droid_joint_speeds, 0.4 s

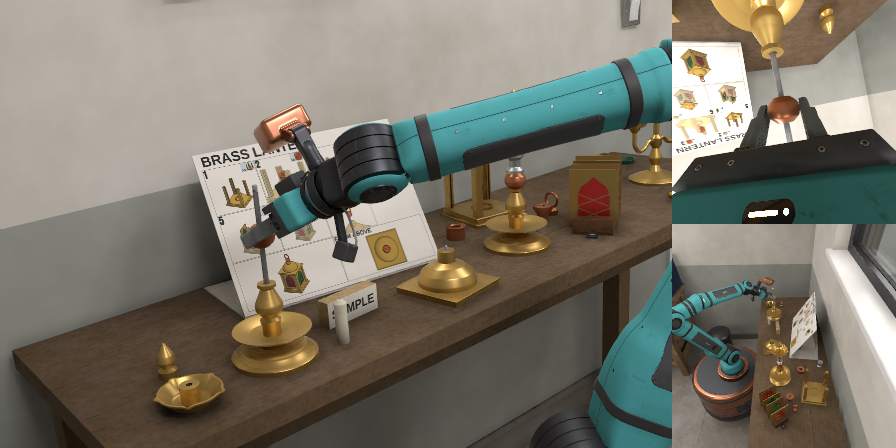R joints -61 -32 133 -52 35 63, 360 330 196, 75 43 -50, -49 87 0, 41. Camera -636 690 516, 86 -42 -29, -46 -89 -9

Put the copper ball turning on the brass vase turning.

[0.01, 0.04, 0.17, -0.28, -0.13, 0.32, 0.64]
